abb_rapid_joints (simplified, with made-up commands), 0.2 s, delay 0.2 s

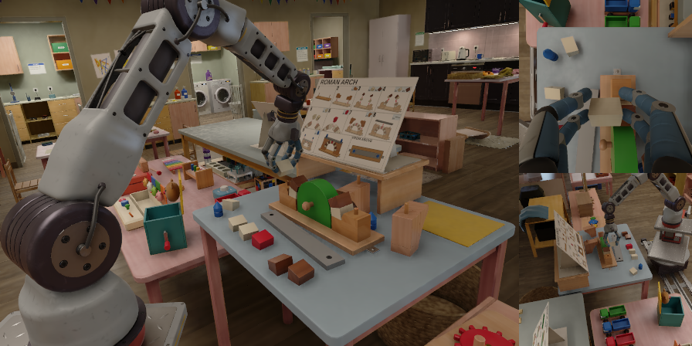R joints 37 36 85 22 54 6, 873 -334 170, 27 17 -95, 56 -83 1, 38, tips 18 -27 147, 18 27 146, -18 29 147, -18 -30 147. Torso joints 332. Base. Camera -126 -319 472, 95 5 -31, 2 -100 -9
MoveAbsJ [37.1,36.4,84.9,21.6,54.1,6.5], v10, fine, tool0;
g_MoveTo 37.6;
Set_thumb [18.5,-26.6,146.6];
Set_index [18.4,27.0,146.4];
Set_middle [-18.4,29.4,147.2];
Set_ring [-18.4,-29.8,147.1];
Set_torso [331.9];
Set_base [0.0,0.0,0.0];

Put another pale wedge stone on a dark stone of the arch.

MoveAbsJ [43.3,40.1,81.3,27.6,56.0,-1.5], v150, fine, tool0;
g_MoveTo 38.2;
Set_thumb [18.5,-26.7,146.1];
Set_index [18.4,27.3,146.4];
Set_middle [-18.4,18.4,144.2];
Set_ring [-18.4,-17.8,144.1];
Set_base [0.1,0.0,0.0];
